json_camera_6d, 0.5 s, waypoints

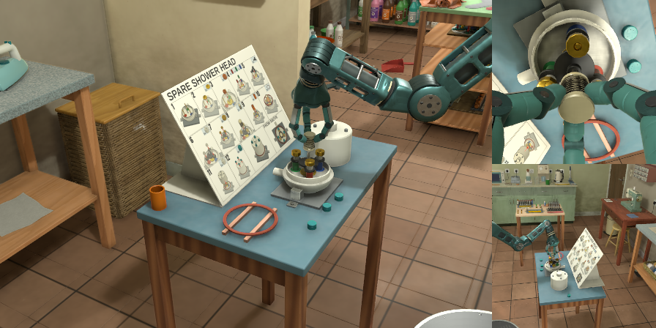R 161 -72 1384, 2 88 48, 8 48 -88, 19, tips 0 -16 150, 17 10 151, -15 9 150. Base. Camera 766, -2 -88 -48
{"arm": {"position": [0.161, -0.072, 1.384], "rotation": [0.997, -0.055, 0.059, 0.078, 0.477, -0.875], "gripper": 0.019, "thumb": [0.000, -0.016, 0.150], "index": [0.017, 0.010, 0.151], "middle": [-0.015, 0.009, 0.150]}, "base": [0.000, 0.000, 0.000]}

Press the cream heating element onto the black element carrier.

{"arm": {"position": [0.161, -0.064, 1.388], "rotation": [0.997, -0.058, 0.058, 0.078, 0.470, -0.879], "gripper": 0.020, "thumb": [0.000, 0.011, 0.133], "index": [-0.019, -0.010, 0.121], "middle": [0.020, -0.009, 0.122]}, "base": [0.000, 0.000, 0.000]}
